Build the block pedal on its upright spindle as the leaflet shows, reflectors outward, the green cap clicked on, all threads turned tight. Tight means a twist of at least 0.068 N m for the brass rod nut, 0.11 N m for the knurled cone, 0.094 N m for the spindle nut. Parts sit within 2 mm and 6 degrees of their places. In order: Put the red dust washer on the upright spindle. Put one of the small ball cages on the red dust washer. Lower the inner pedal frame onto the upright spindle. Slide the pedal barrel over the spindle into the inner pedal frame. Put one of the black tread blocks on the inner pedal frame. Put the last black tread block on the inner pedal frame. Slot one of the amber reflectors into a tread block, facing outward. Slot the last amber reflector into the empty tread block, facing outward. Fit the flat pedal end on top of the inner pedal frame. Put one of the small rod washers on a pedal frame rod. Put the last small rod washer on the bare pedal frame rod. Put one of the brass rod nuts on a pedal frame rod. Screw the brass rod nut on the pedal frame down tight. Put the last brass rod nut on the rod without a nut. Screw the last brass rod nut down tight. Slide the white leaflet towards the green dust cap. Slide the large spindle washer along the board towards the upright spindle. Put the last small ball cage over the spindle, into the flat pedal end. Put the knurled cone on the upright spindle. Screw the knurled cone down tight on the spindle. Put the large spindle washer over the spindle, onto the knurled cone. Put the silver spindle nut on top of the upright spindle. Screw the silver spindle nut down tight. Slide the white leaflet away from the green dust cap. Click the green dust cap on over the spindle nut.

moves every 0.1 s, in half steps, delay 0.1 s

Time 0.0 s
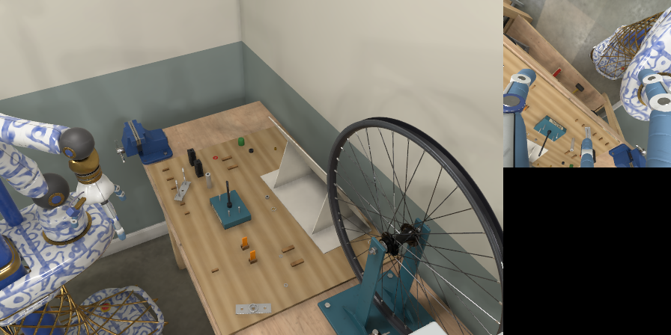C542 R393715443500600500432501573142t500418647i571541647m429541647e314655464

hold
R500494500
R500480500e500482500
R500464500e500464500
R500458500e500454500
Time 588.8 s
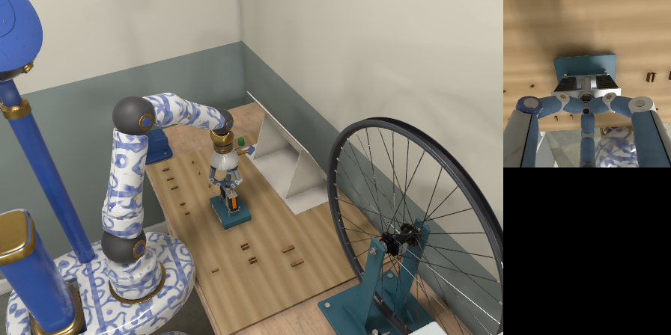C542 R466752512500600499485499401008t500486632i510505632m490506632e423646458

R500494500500488500500t500501499i497499499m502499499
R500494500502452501500t500499500i501500500m499500500
R500494500502414501500t500498500m499500500
R500498500500394500500t500498500i502500499m499501499
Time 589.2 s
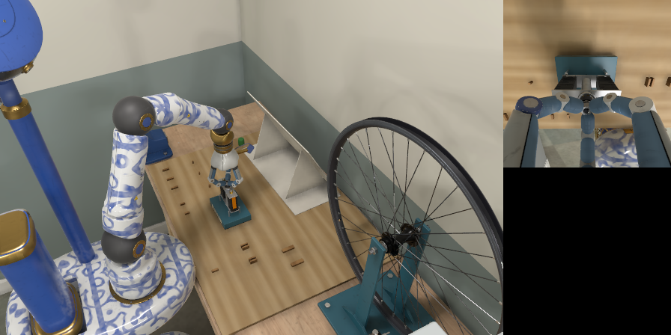C542 R466751512500600500509500400011t500486632i511506633m489507633e424646457

R500500500500390500500t500497500i502501499m499501499
R498500499499390502500t500497500i503501499m498502499
R499500497499390502500t500499500
R500500500502390501500i502501500m498501500
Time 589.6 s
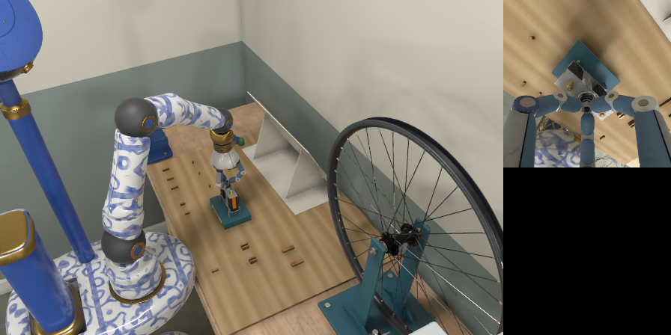C542 R466751512500600500571500429015t500483632i513507632m488508632e425646456

R500500500502390501500
R500500500499390502500i501502500m498500500
R500500500499390502500
R500500500500390500500i500501500
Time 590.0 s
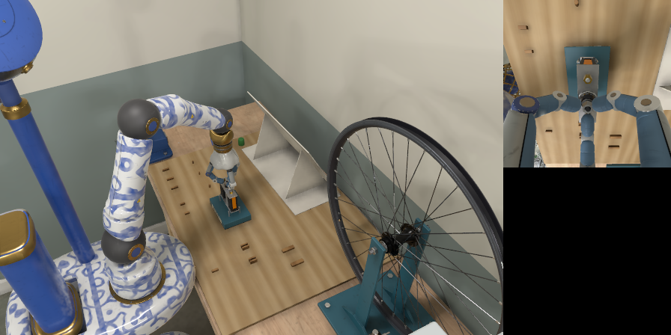C542 R466751512500600499599500512018t500483632i515508632m485509632e428646454

R500500500502390501500
R500500500501392503500i500500501
R500500500499392502500e519502490
R500500500500390500500
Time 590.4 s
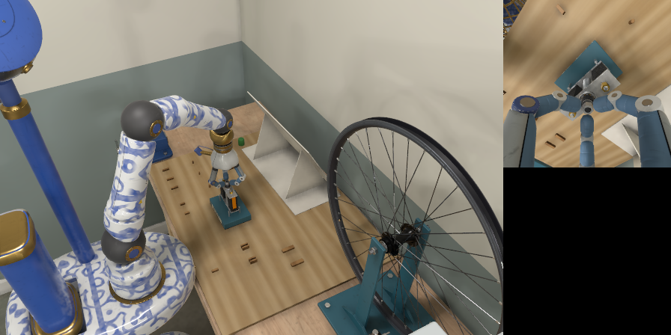C542 R466751512500600500561500580019t500483632i515509632m485509632e431647452

R500498500502390501500
R500500500502390501500
R500500500500390500500
R500500500500390500500
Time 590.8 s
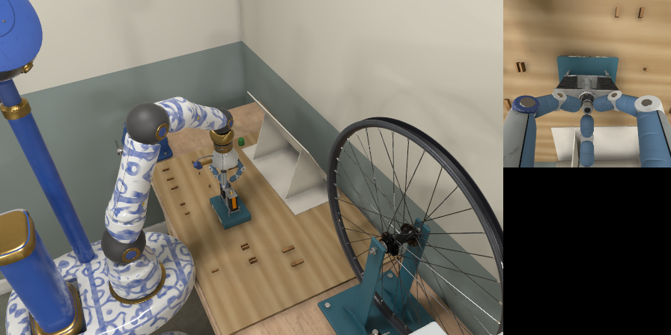C542 R466751512500600500485500599019t500483632i515509633m485509632e434647450

R500500500499392502500
R500500500499392502500
R500500500500390500500
R498500499502390501500
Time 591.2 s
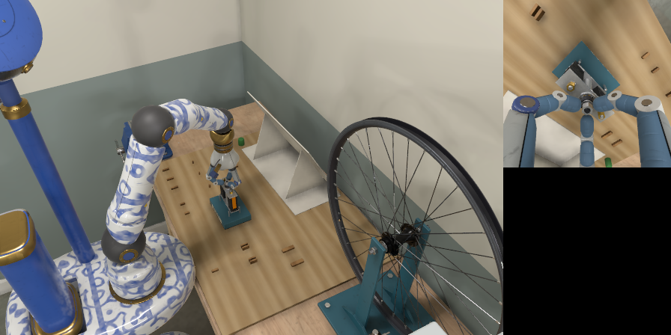C542 R466751512500600500425500566019t500483632i515509633m485509632e436647449

R498500499502390501500
R501500498500390500500
R500498500500398500500
R500498500500434500500
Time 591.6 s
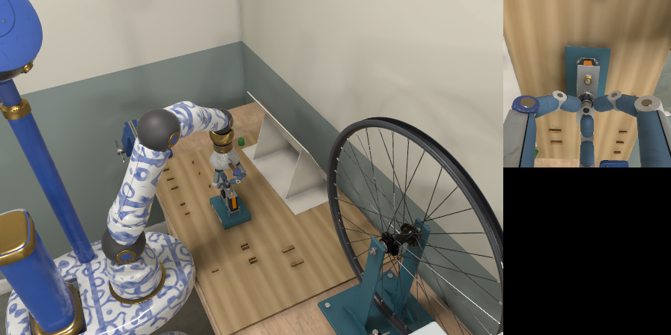C542 R466751512500600500400500492019t500483632i515509633m485509632e440648447

hold
hold
R500500500
hold
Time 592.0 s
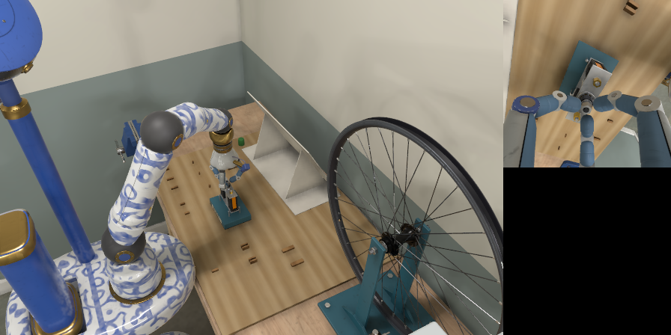C542 R466751512500600500407500463019t500483632i515509633m485509632e441649446

hold
R500502500
hold
R500502500
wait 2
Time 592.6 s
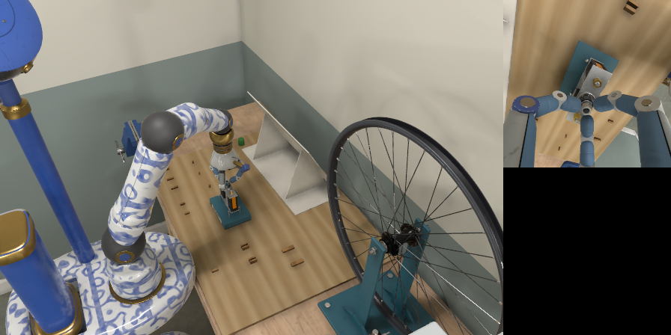C542 R466751512500600500407500464019t500483632i515509633m485509632e442649446

hold
R500500500500502500500t500505501i495497500m504498501
R500500500500506500500
R500500500500508500500t500505500m504498500
R500500500500514500500t500499499i495497499m505497499
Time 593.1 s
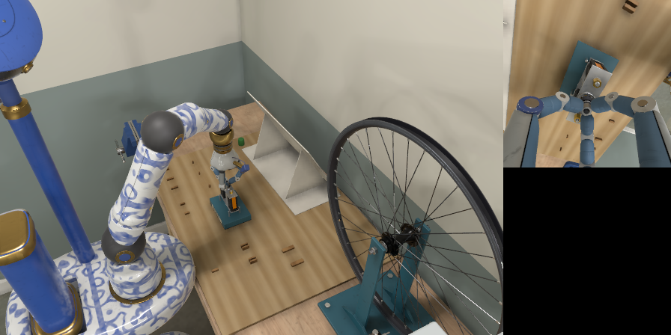C542 R466752512500600500406500466012t500486633i512507633m487507633e442649446

R498500499500548500500t500501499i499499499m501499499
R498500499500586500500t500504498i496498497m504497497
R500500500500604500500t500507496i493496494m507496495
R500498500500608500500t500508495i491495493m509495493
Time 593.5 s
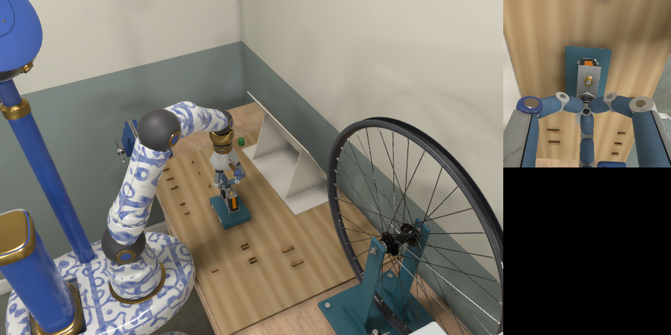C542 R466752512500600500402500518009t500487633i510506632m489506632e439648448

R501498498498610499500
R501498498498610499500m508495494
R500498500500608500500
R501498498501608498500
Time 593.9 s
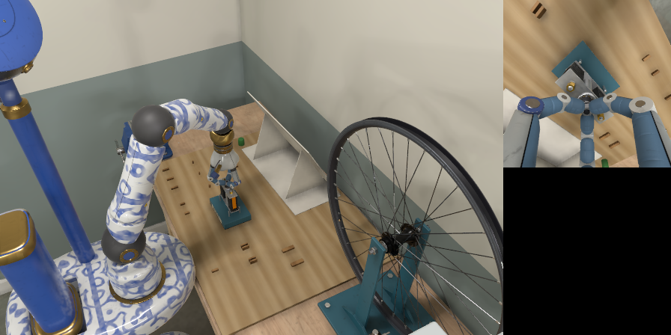C542 R466752512500600500437500577008t500488632i510506632m489507632e436647450

R501498498501610498500
R501496498498610499500
R501496498500610500500
R501498498500608500500
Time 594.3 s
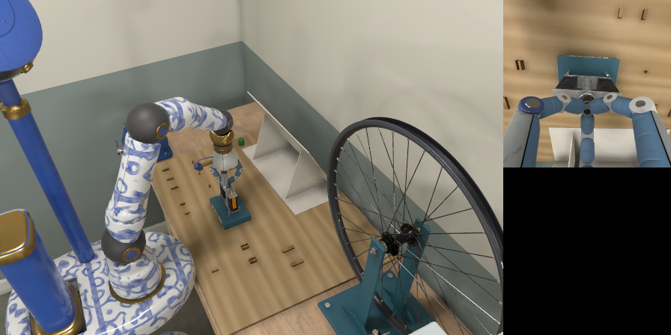C542 R466752513500600500521500598008t500488632i510506632m489507632e432647452

R501498498500608500500
R501496498498610499500
R501496498498610499500
R501496498501610498500
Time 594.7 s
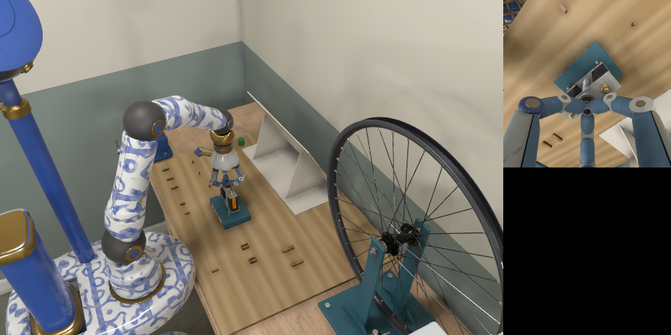C542 R466752513500600499585501553008t500488632i510506632m489507632e430647454

R501496498501608498500
R499496497500608500500
R499496497500610500500
R501496498499610497500
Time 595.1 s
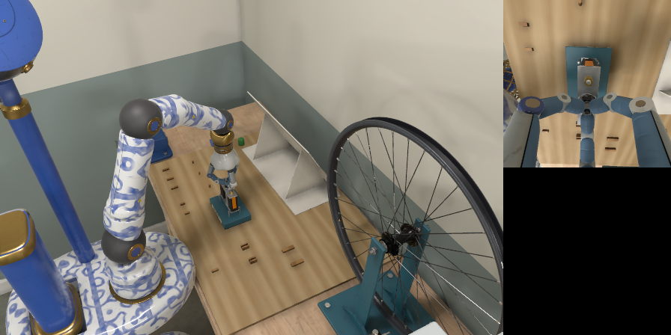C542 R466752513499600500597501477008t500488632i511506632m490506632e427646455

R499496497499608497500
R499496497500608500500
R499496497500610500500
R499496497501610498500
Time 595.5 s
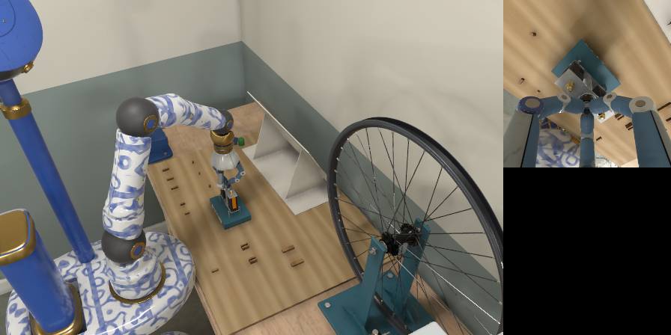C542 R466752513499600500560500420008t500488632i511505632m490506632e426646457

R499496497499608497500
R501496498500602500500
R501496498500564500500
R498496499500524500500
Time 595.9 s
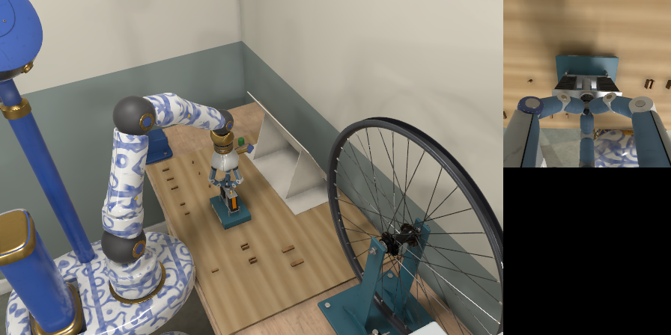C542 R466752512500600500487500401008t500487632i510506632m489506632e423646458

hold
R500496500500500500500
Rt500505497i493496495m506496495
R500496500500498500500t500502499i498499498m502499498
R498494499500488500500t500499500i501500500m499500500
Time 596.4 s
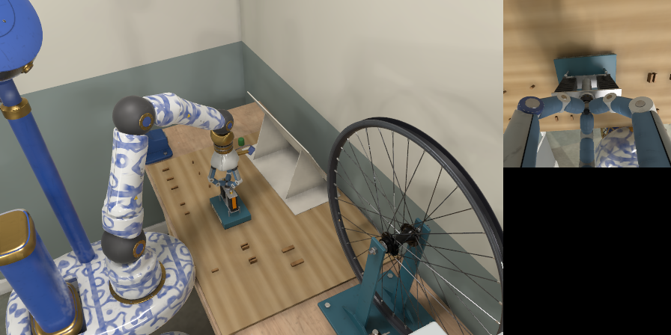C542 R466752512500600500486500401009t500487633i510506632m489506633e423646459

R498496499500450500500t500499500i501500500m499501500
R498498499500412500500t500498500i502501500m499501500
R500500500500394500500t500497500m498501500
R500500500502390501500t500496499i503501499m497502500
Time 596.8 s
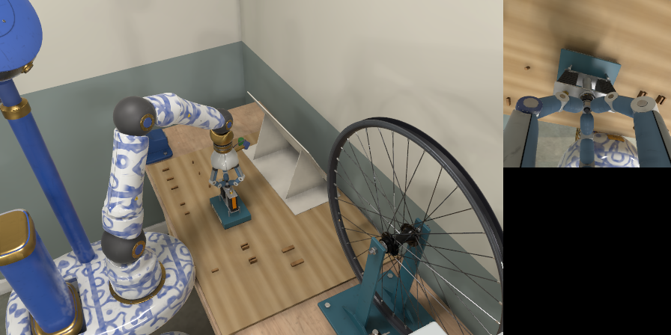C542 R466751512500600500529500404013t500485633i512507633m488507633e424646458

R500500500501390503500i503501499
R501500498500392500500t500499500
R501500498500390500500i501501500
R500498500500390500500
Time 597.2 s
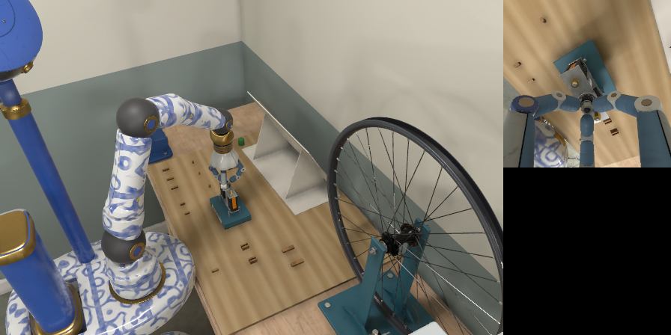C542 R466751512500600500593500463019t500482633i515508632m485509633e426646455

R500500500499390502500
R500500500501390503500
R500500500501390503500
R500500500500390500500
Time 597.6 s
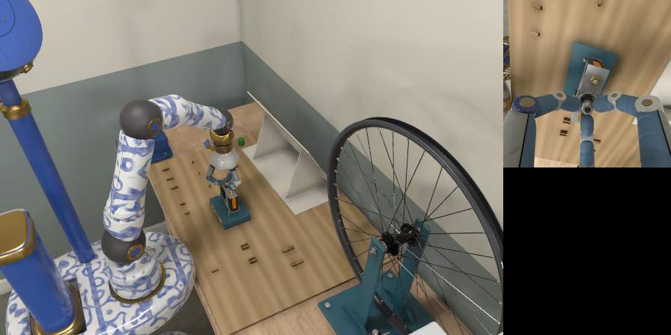C542 R466751512500600500595500532019t500482633i515509632m485509633e428646454

R500500500500392500500
R500500500500392500500
R500498500501390503500
R500498500499390502500
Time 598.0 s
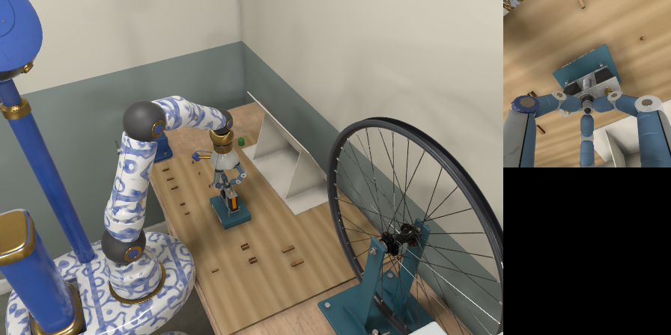C542 R466751512500600500534500594019t500482633i515509632m485509633e431647452

R500500500500390500500
R500500500502390501500
R500500500501390503500e521504486
R500500500500390500500
